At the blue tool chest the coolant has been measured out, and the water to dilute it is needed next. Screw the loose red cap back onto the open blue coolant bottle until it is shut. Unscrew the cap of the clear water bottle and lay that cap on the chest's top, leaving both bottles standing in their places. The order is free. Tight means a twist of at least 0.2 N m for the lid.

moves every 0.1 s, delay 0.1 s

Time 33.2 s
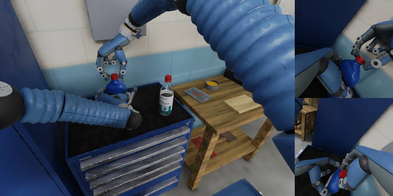C536 R456592434501600500400501492049t526537698i542612700m511612700r482564606e530495346 L456623433508531595600500492108t526492698i541358700m511359700r481431590e420547307

R501498497
hold
R500498498500500500500
hold
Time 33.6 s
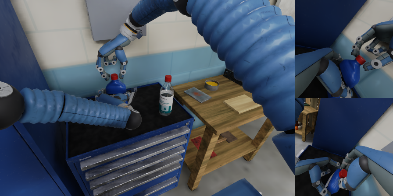C535 R457592434500600500400500492049t526537698i542612700m511612700r482564606e531496347 L456623433508531595600500492108t526492698i541358700m511359700r481431590e420547308

hold
hold
R500498497
hold
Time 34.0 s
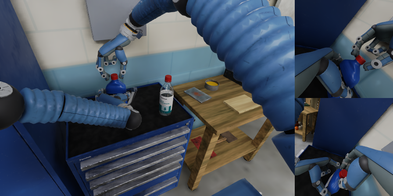C535 R457592434500600500400500492049t526537698i542612700m511612700r482564606e531496347 L456623434508531595600500492108t526492698i541358700m511359700r481431590e420547308

R500497496
hold
hold
hold
hold
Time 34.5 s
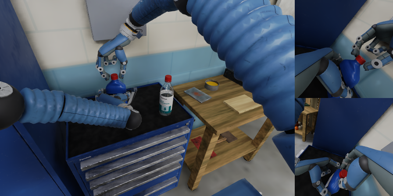C535 R457591434500600500400500492049t526537698i542612700m511612700r482564606e531495347 L456623434508531595600500492108t526492698i541358700m511359700r481431590e420547308

Rt500507500i500494500m500494500
Rt500513500i500488500m500488500
Rt500513500i500488500m500488500
Rt500501500i500500499m500500499
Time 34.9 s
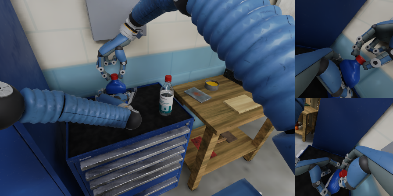C535 R457591434500600500400500492041t526541698i542608700m511609700r482564606e531495347 L456623434508531595600500492108t526492698i541358700m511359700r481431590e420547308

Rt501505497i500502499m500500498r500500498
Rt501513495i499498498m499496497r500500495
Rt502518494i499493498m499492497
Rt501516496r500500495
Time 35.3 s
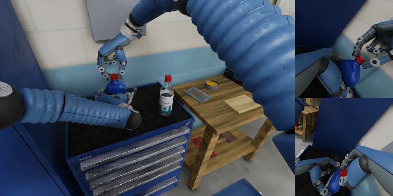C535 R457592434500600500400500492031t527547697i542603699m511605699r482564604e531495347 L456623434508531595600500492108t527492698i541358700m511359700r481431590e420547308

R499497497500504500500t501516496i499494499m500491497r500500495
R499497497500515500500r500501495
R498497497500528500500t501513497i499495499m500493498r500501496
R499497497501538500500t501516497i499495499m500492498r500501496e489466474
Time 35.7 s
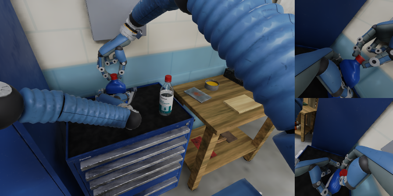C536 R457592434500600499400500497029t526548697i541601699m511604699r482565597e531493345 L456623433508531595600499492108t528492699i541358700m511359700r481431590e420547307

R499497496501543499500t501516496r500501496
R500498497501545499500t502518496i499494499
R499498497501545499500t502517496m500491497r500502497e456483460
R500498499501544499500
